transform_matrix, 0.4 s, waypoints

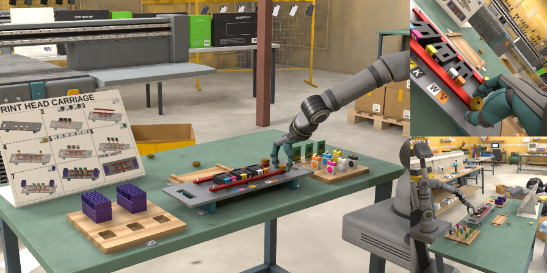R 353 248 895, 0 0 -100, 100 0 0, 31, tips 13 19 104, 20 60 105, 6 65 107. Base. Camera -735 1276 1390, 79 -55 -26, -57 -82 -1
matrix: -0.004 1.000 0.004 0.353 1.000 0.004 -0.005 0.248 -0.005 0.004 -1.000 0.895; gripper: 0.031; thumb: 0.013 0.019 0.104; index: 0.020 0.060 0.105; middle: 0.006 0.065 0.107
base: 0.000 0.000 0.000

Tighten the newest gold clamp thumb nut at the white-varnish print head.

matrix: 0.001 1.000 0.001 0.368 1.000 -0.001 -0.005 0.260 -0.005 0.001 -1.000 0.894; gripper: 0.028; index: 0.020 0.059 0.105; middle: 0.005 0.060 0.106
base: 0.000 -0.001 0.000
